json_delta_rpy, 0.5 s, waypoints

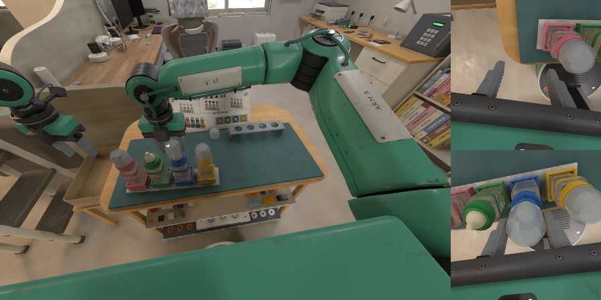R 468 106 918, 1 0 -100, -6 -100 0, 52. L 476 369 936, 0 0 -100, -22 -98 0, 61. Base. Camera 131 -10 1283, 64 -10 -76, -15 -99 0

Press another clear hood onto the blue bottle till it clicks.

{"right": {"position": {"x": -0.4, "y": 0.1, "z": -32.3}, "rotation": {"roll": 0.1, "pitch": 0.0, "yaw": 0.0}, "grip": 0.36}, "left": {"position": {"x": 0.0, "y": 0.1, "z": -0.1}}}
